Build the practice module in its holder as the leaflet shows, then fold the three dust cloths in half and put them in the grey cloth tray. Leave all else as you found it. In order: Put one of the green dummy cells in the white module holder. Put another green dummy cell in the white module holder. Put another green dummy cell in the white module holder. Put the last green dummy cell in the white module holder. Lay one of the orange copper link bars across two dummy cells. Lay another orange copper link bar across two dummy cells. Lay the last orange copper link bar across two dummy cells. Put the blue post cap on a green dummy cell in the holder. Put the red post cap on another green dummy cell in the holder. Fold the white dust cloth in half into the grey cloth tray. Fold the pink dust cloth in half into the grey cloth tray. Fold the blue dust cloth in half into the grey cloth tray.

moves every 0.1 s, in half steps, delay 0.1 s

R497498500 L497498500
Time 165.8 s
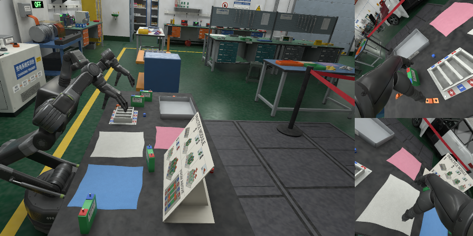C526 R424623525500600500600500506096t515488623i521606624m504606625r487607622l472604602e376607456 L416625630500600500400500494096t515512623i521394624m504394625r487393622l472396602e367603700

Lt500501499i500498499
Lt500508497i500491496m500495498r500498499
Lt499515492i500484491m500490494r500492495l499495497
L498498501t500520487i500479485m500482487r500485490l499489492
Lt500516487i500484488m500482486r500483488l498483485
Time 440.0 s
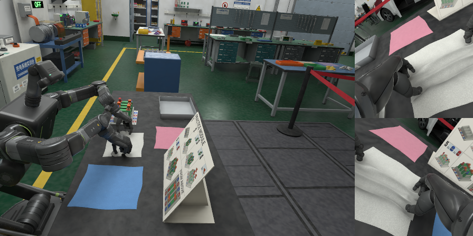C526 R440670494496598517599501515033t514512624i515575625m506543574r490540566l479539559e404613404 L433670543501598482401499486034t514489624i515425625m506457574r491460566l479461559e375631620

Rt501506500i500499500 L503508500t501493500i500501500
R503508500t501507500i500498500 Li500502500
Rt500506500 Lt501494500
Rt500505500 Lt500495500
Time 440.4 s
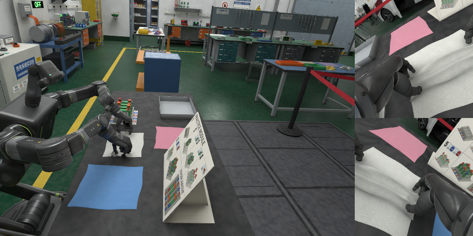C526 R441670494497598517599500515029t515514624i515573625m506543574r490540566l479539559e404613404 L434670543502598482401499486030t515487624i515427625m506457574r491460566l479461560e375631620

L497506500t500495500
R499506498t501507499i501494499 Lt500494500
Rt501521496i502481496m500500498r500500498l500500498 Lt500492499i500507499
Rt503531492i504470491m500500497r500500497 Lt501479496i502520495m500500497r500499498l500500498
Rt502523494i503475493m500500497l501500497 Lt502468491i504530490r500500497l501500497
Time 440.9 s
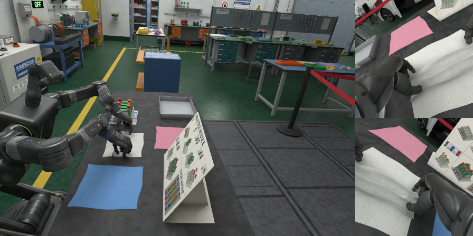C526 R441670494497598517599501515018t516523624i516570625m507543573r490540565l479539559e404613404 L434670543502598482401499486027t515484625i515427625m506457574r491460566l479461560e375631620

Rt501509498i501492498m500500497r500500497 Lt502478494i503523493m500500497
R497502500t499501501i499499501m500500497r500500497l501501498 Lt500491498i500505500m500500497r500500497l501499497
Rt499498502i499502502m500500497l500500498 Lt500500501i499498503m500500497r500500497
R497504500t499497502i499502502m500500497r500500497l500500498 L499504498t499502502i499496503m500500497l500500498
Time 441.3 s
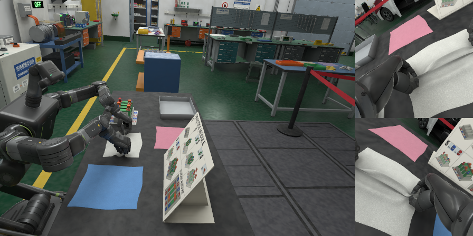C526 R441671494496598517599501515000t516537621i517554622m507544569r490540561l479540556e404614404 L434671543501598482401498486000t516464621i517448620m506457570r491460562l479460556e375631620

R497506500t499496502m500500497l500500498 Lm500500497r499500497l500500498
R497508500i499502502m500501498r500501499l500501499 L499506498t499503502i499497502m500500497l500500498
Rt499496501i499503501 Lt499504502
Rt499494502i499506502m500500502r500501501l500500501 Lt499506502i499494502m500500501r500499501l500500501
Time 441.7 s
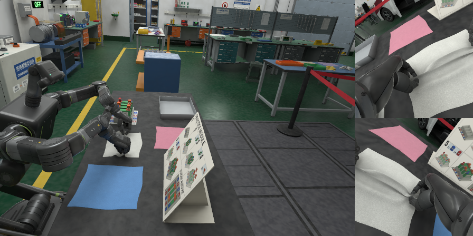C526 R441671494497598517599501515000t516537622i517554623m507544566r491540559l479540553e404613404 L434671543501598482401499486000t516463622i517446623m506456566r490460559l479460553e375631620

Rt499490502i499512502r500500504l500500503 Lt499510502i498488502m500500502r500500502l501502503
Rt499487502i498516502m500498505l500499503 Lt499513502i498484502m500500507r500499505l500501505
R497508500t499486502i498517502m500498505 Lt499514502i498484502r500500504
R497506500t499484502i498517502r499500502l500500502 L497508500t499515502i498484502m500500505r500501503l500500503
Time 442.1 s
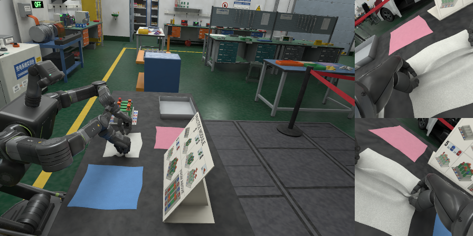C526 R441671494497598517599501515000t516536622i517557623m507544569r491541562l478540556e404614404 L434671543501598482401499486000t516465622i516442623m506457569r490460561l479461556e376631620

Rt498484502i498517502m499500502r499500502l500500502 Lt499516502i498484502r500500502
Rt498485502i498516502m499501502r500500502 Lt499516502i499484502m500500502r500500502
Rt499495501i499507502r500500502l501499502 L498506501t499507502i499492502
Rt500507499i500497500r500500501l501500501 Lt500495500i500501500m500500499
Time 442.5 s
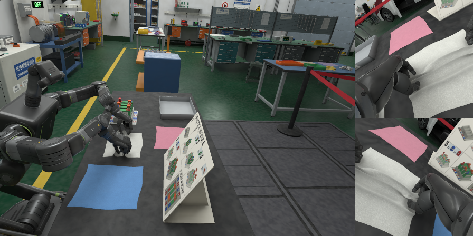C526 R441671494497598517599501515015t515525624i515568624m506542573r490541564l478540558e404613404 L434671543502598482401499486013t516473623i516434624m507457574r490460565l479461559e376631620

R499508498t501520495i502484496m500501498r500500498l501500498 Lt501483497i502514497m500500497r500499498l500499498
Rt503532489i504473490m500500497r500500497 Lt502472491i503524492r500500497l501500497
Rt504530487i505470487m500500497r500500497 Lt503467487i504527488m500500497r500500497l501499497
Rt503521490i504478490m500500497r500500497l500500498 L500504500t502473488i503519491m500500497r500500497l501499498
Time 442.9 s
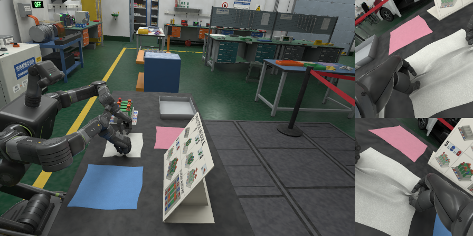C526 R441671494496598517599501515000t516541620i517557622m506543572r490541563l479539557e405614404 L433671543501598482401498486000t516465622i517446621m507457572r490460564l479461557e375631620

Rt503520491i504480491m500500497r500500497l501500498 Lt502479491i502513494m500500497r500500497l501499498
R497504500t502518493i503482493m500500497l501501498 Lt501483494i501510497m500500497r500500497l500500498
R497506500t502515495i503485495m500500497r500500497l500501498 L500504500t501487496i501507498m500500497r500500497l500500498
Rt501509497i502490497m500500497l500500498 Lt500491498i500503500m500500497l500500498
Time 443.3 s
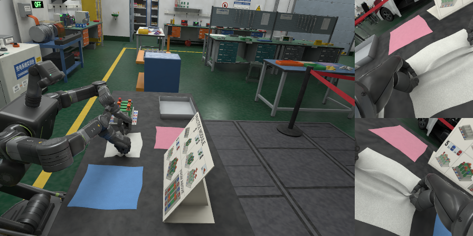C526 R441671494497598517599501515000t516542621i516557622m506543568r490540560l479540555e405614404 L433671543501598482401498486000t516462622i517447621m507456568r490460560l479460554e375631620

Rt501505499i501494499m500500497r500501497l500500498 L500506500t500494499i500501500m500500497r500499497l500499498
Rt500502500i500497500l500501498 Lt500496500i500499501m500500497l500499498
Rm500501498 Lt500497500i500499501r500499499
R497510500r499501499l500501499 Lt499499500i499498501m500500501r500500502l500500501
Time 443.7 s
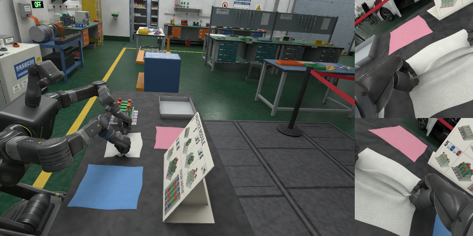C526 R441671494497598517599501515000t516540622i517556623m506543564r490541557l479540552e404614404 L433671543501598482401498486000t516462623i517445623m507456565r490459557l479459552e376631620

Rt500505499i500495499r499502499 Lt499504501i499496502m499500511r500501509l500502508
R497508500t501515495i502486495m500500501r500501500l500500501 Lt500498500i500499501m499500510
Rt503524489i504477489 Lt500489497i501508497m500500504r499500504l501501504
R497508500i504478489m500501500l501500500 L500506500t502480493i503516493m500500497r500500497l501499498
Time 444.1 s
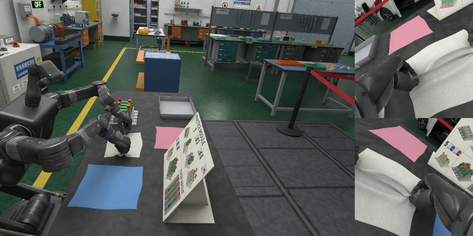C526 R441671494497598517599500515000t516540622i516556624m506544563r490543556l478541551e404614404 L433671543501598482401498486000t516463623i516444624m506457572r491460564l478461558e376631620

Rt503526487i505475487l500500499 Lt502476490i504519491r500500497
Rt503529485i505472485r500501499 L501506502t504468484i506527485m500500497r500500497
R497506500t504530484i506471484 Lt504467483i506528484m500500497r500500497l500500498
Ri506471484 Lt504467482m500500497l500500498
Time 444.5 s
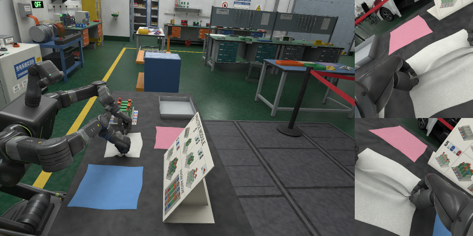C526 R441671494497598517599501515000t516541622i517556624m506545563r490543556l478541551e405614404 L433671543501598482401498486000t516461623i516446624m506457569r490460561l479460556e376631620

Rt504531484 L501504502t504467482i506529483m500500497r500500497l500500498
Rm500500499 Lt504466482m500500497r500499497l500499498
Ri506470483 Lm500500497l500499498
Rt504531483 Lm500499498l500499498
Lm500499498r499499499
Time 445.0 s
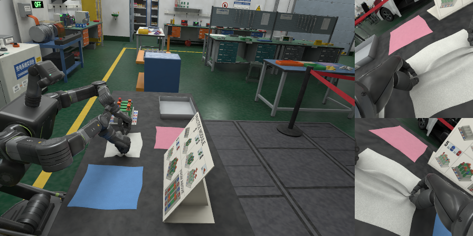C526 R441671494497598517599501515000t516542623i516556624m506545563r490543556l478541551e404614404 L433671543501598482401498486000t516460623i517446624m506456565r490459557l478459553e376631620

Ll500499499
Lm500499499r500499499
R499502498 L501500502r500498499
R499498498 L501496502
R499492498 L501490502
R497486500 L498482501
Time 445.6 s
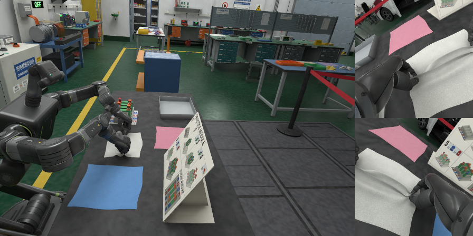C526 R441671494496598517599501515000t516542623i517556624m506545562r490543556l478541551e404614404 L434671543501598482401498486000t516460623i517445624m506455563r490457556l478458551e376631620

R497478500t503528485i505472485l501501500 L497476500
R497472500t502521491i503479491r499500499l500501499 L497472500
R499468498t501513495i502486495m500500499 L497470500
R499470498i501487495 L499470498
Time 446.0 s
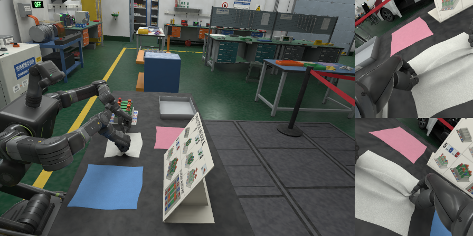C526 R441667494496598517599501515000t516541623i518556624m506545562r490543556l478542551e404612404 L434667543501598482401498486000t516460623i517445624m506455563r490457556l478458551e376629620

R499474498i500486495 L499474498
R500476500m500500501 L499476498
R500472500 L498472501
R498464501t501515495 L500462500
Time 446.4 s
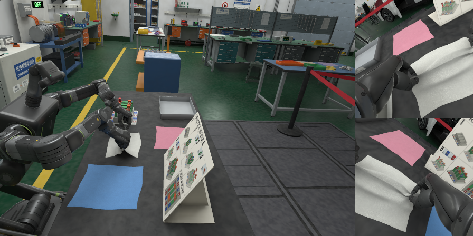C526 R441662494496598517599501515000t516540623i516556625m506545562r489543555l477542550e403610404 L434662543501598482401498486000t516460623i517445624m506455563r490457556l478458551e376627620

R497454500l501500501e491476502 L499452498e503490498
R499450498 L498446497e502470493
R499446498i503485494 L497444500
R499448498t502515494 L498444501
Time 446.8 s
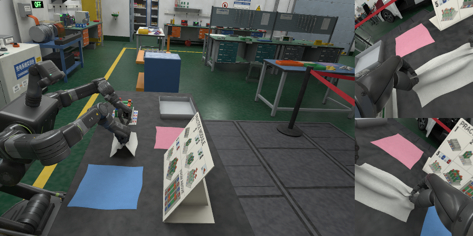C526 R441655494496598517599501515000t515541624i516556625m506545562r489543555l478542551e402606404 L434654543501598482401498486000t516460623i517445624m506455563r490457556l478458551e376624619

R500446500 L500444500
R503446500 L504444499
R507446500e492476506 L507446500
R513448500 L516448501
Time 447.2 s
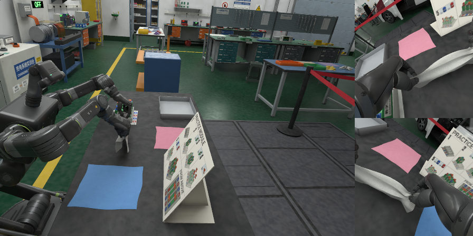C526 R441645494496598517599501515000t516541624i517556625m506545562r489543555l478542551e400603404 L434644543501598482401498486000t516460623i517445624m506455563r490457556l478458551e376618617

R521452501 L524452502
R528458501 L534458502500500497500i506530482
R536466500500502497500 L541466501
R541472501501502494500 L547472502501502494500
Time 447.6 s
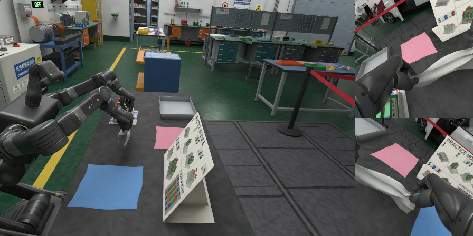C526 R445636494496598517599502515000t516541624i517556625m506545563r489543555l478542551e400599406 L438635543501598482401498486000t516460623i517445624m506455563r490457556l478458551e379615614

R544478501501502494500 L547478502501502494500
R547482502501502494500 L548484503501502494500
R548484503 L550486502501500494500e517492479
R548486503502502496500 L551486504
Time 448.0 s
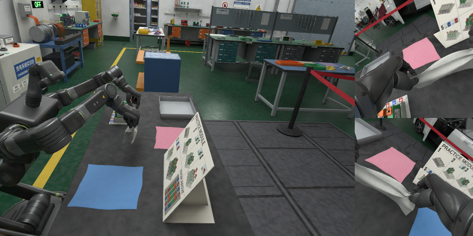C526 R454631495499598517599499513000t516541624i517556625m506545563r489543555l478542551e401599410 L448631544504598483401501487000t516460623i517445624m506455563r490457556l478458551e382614611

R548486501502504496500 L551484504501500494500
R548486501e509498521 L550486502501502494500
R550486502499502496500 L550486502
R548484503499502496500 L550486502502502496500
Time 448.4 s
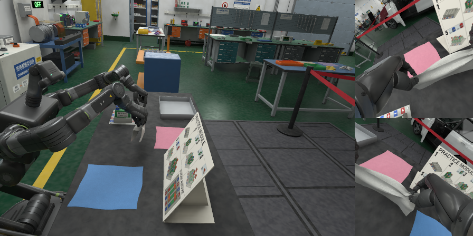C526 R464629495501598518599497512000t516541624i517556625m506545563r489543555l478542551e403599413 L458628544506598483401504487000t516460623i517445624m506455563r490457556l478458551e385612607

R547486502501502494500 L551486504
R546486500 L548488503501500494500
R544488501501502494500 L544488501
R537488502 L538488501501500494500
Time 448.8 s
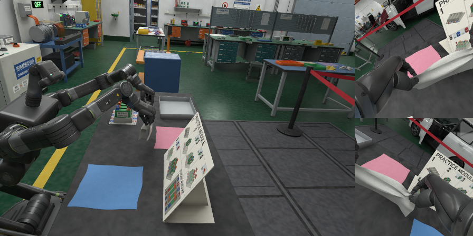C526 R473627496504598518599494511000t516541624i517556625m506545563r489543555l478542551e405599418 L468626545508598484401506488000t516460623i517445624m506455563r490457556l478458551e388612602

R530490502500502497500 L531490501
R522492499 L524492502500502497500
R514494499 L516494501
R507496500500500497500 L508494501
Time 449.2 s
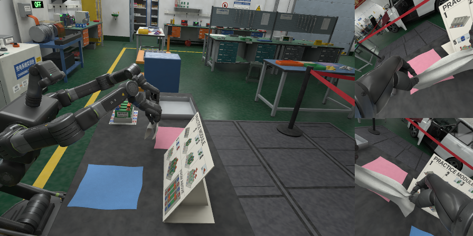C526 R480625496505598518599493510000t516541624i517556625m506545563r489543555l478542551e407600422 L475625545510598484401508489000t516460623i517445624m506455563r490457556l478458551e391611598

R503496500
hold
hold
hold
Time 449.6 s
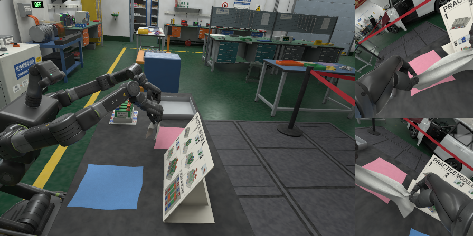C526 R481625496506598518599492510000t516541624i517556625m506545563r489543555l478542551e407600423 L476624546510598484401508489000t516460623i517445624m506455563r490457556l478458551e391611598

hold
hold
hold
hold
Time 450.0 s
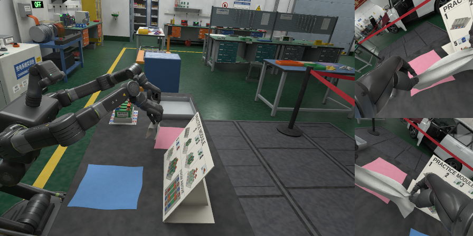C526 R481625496506598518599492510000t516541624i517556625m506545563r489543555l478542551e407600423 L476624546510598484401508489000t516460623i517445624m506455563r490457556l478458551e391611598

hold
hold
hold
hold
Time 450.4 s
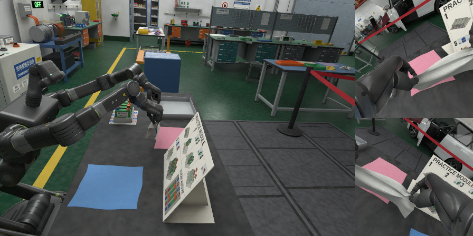C526 R481625496506598518599492510000t516541624i517556625m506545563r489543555l478542551e407600423 L476624546510598484401508489000t516460623i517445624m506455563r490457556l478458551e391611598

hold
hold
hold
hold
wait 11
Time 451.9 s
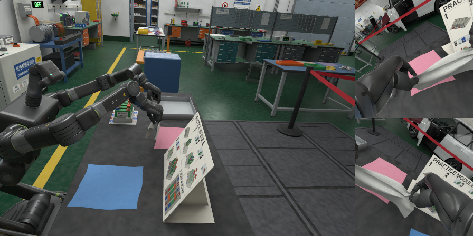C526 R481625496506598518599492510000t516541624i517556625m506545563r489543555l478542551e407600423 L476624546510598484401508489000t516460623i517445624m506455563r490457556l478458551e391611598

hold
hold
hold
hold
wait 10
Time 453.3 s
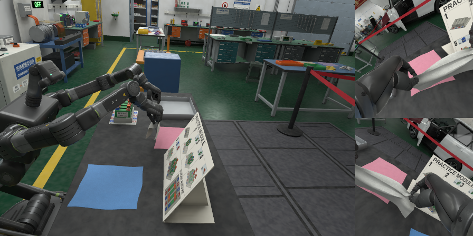C526 R481625496506598518599492510000t516541624i517556625m506545563r489543555l478542551e407600423 L476624546510598484401508489000t516460623i517445624m506455563r490457556l478458551e391611598

hold
hold
hold
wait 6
B501504500
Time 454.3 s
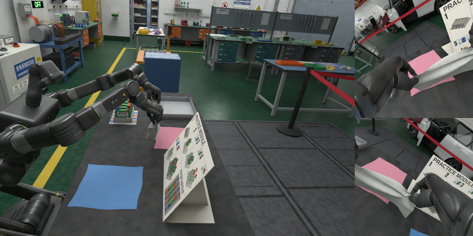C526 R481625496506598518599492510000t516541624i517556625m506545563r489543555l478542551e407600423 L476624546510598484401508489000t516460623i517445624m506455563r490457556l478458551e391611598

B503510500
B505519500
B507527500
B510536500
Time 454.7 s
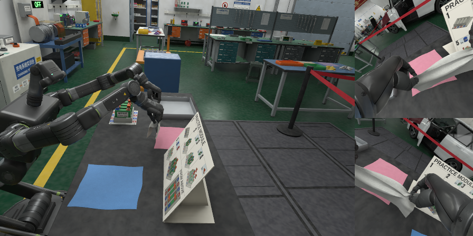C526 R482625499506598519599492510000t516541624i517556625m506545563r489543555l478542551e408600427 L477624549510598484401508489000t516460623i517445624m506455563r490457556l478458551e392611602

B512543500
B513549500
B514555500
B516560500
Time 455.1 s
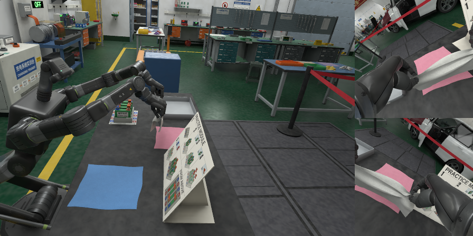C526 R485625517506598518599492510000t516541624i517556625m506545563r489543555l478542551e411600444 L480624567510598484401508489000t516460623i517445624m506455563r490457556l478458551e395612619

B518564500
B518567500
B519570500
B519571499
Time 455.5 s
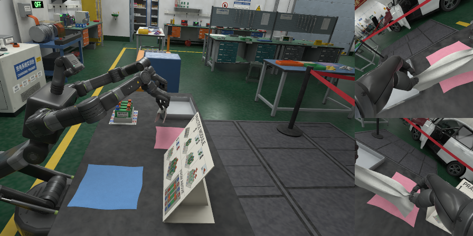C526 R489625544506598518599492510000t516541624i517556625m506545563r489543555l478542551e415600471 L484624594510598484401508489000t516460623i517445624m506455563r490457556l478458551e399611646

B519571500
B519571500
B519569500
B518565500
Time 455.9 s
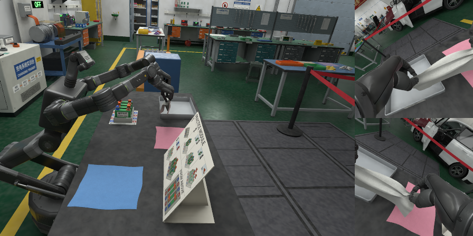C526 R494625575506598518599492510000t516541624i517556625m506545563r489543555l478542551e420600502 L489624624510598484401508489000t516460623i517445624m506455563r490457556l478458551e405611677

B517562500
B515557500
B514551500
B512545500
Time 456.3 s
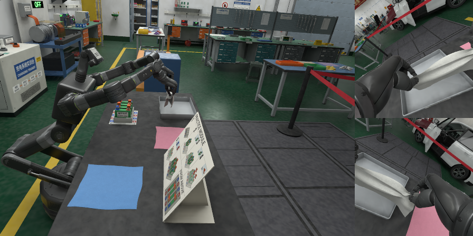C526 R499625602506598518599492510000t516541624i517556625m506545563r489543555l478542551e425600528 L494624651510598484401508489000t516460623i517445624m506455563r490457556l478458551e409611703

B510538500
B508531500
B506523500
B504514500
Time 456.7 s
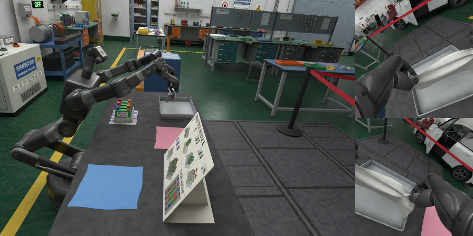C526 R501625619506598518599492510000t516541624i517556625m506545563r489543555l478542551e427600545 L497624668510598484401508489000t516460623i517445624m506455563r490457556l478458551e412611720

hold
hold
hold
hold
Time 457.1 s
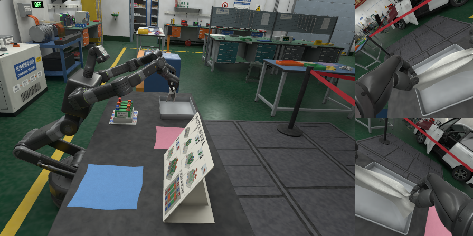C526 R502625622506598518599492510000t516541624i517556625m506545563r489543555l478542551e428600549 L497624672510598484401508489000t516460623i517445624m506455563r490457556l478458551e412611724

hold
R498498501 L498498501
hold
hold
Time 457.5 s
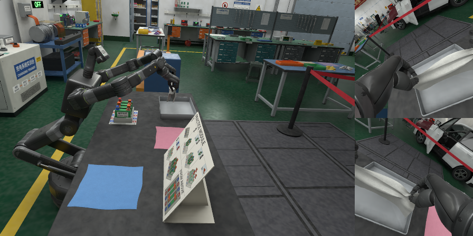C526 R502625622506598518599492510000t516541624i517556625m506545563r489543555l478542551e428600549 L497624672510598484401508489000t516460623i517445624m506455563r490457556l478458551e412611724

hold
hold
hold
hold
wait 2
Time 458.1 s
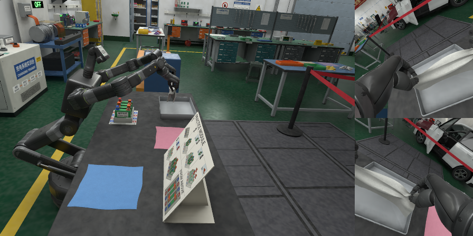C526 R502625622506598518599492510000t516541624i517556625m506545563r489543555l478542551e428600549 L497624671510598484401508489000t516460623i517445624m506455563r490457556l478458551e412611724

hold
hold
hold
hold
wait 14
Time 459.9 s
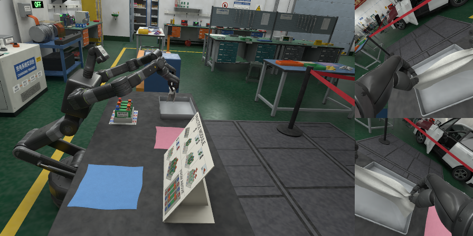C526 R502625622506598518599492510000t516541624i517556625m506545563r489543555l478542551e428600549 L497624671510598484401508489000t516460623i517445624m506455563r490457556l478458551e412611724

hold
hold
hold
hold
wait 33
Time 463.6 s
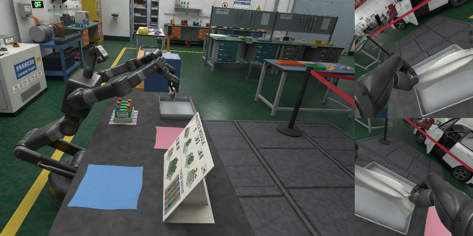C526 R502625622506598518599492510000t516541624i517556625m506545563r489543555l478542551e428600549 L497624671510598484401508489000t516460623i517445624m506455563r490457556l478458551e412611724

hold
hold
hold
hold
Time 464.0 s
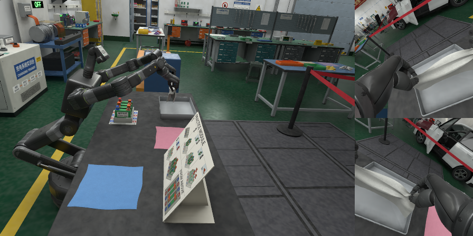C526 R502625622506598518599492510000t516541624i517556625m506545563r489543555l478542551e428600549 L497624671510598484401508489000t516460623i517445624m506455563r490457556l478458551e412611724

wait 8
R496500498 L494500499
R493504498 L494504499
R490510497 L492510499
R489514499500500503500 L489516499500500503500
R486520498 L484520499
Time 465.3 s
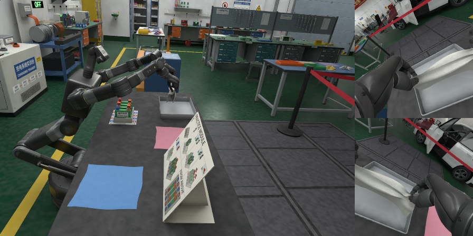C526 R501626622506598518599492510000t516541624i517556625m506545563r489543555l478542551e428600548 L497625671510598484401508489000t516460623i517445624m506455563r490457556l478458551e412612724

R483524498500500503500 L483524498500500503500
R482528496500500503500 L482526499500500503500
R482526496 L482528496
R482526496500500503500 L482528499500500503500
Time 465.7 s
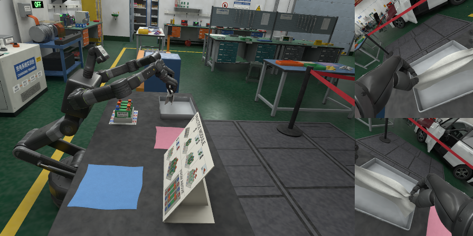C526 R499631621505598518599494510000t516541624i517556625m506545563r489543555l478542551e428602546 L494630671508598483401507489000t516460623i517445624m506455563r490457556l478458551e412614727

R482526499500498503500 L482526499500500503500
R483528498498498504500 L484526499499500506500
R488528497498500504500 L486528498
R493530498499500506500 L492530499499500506500
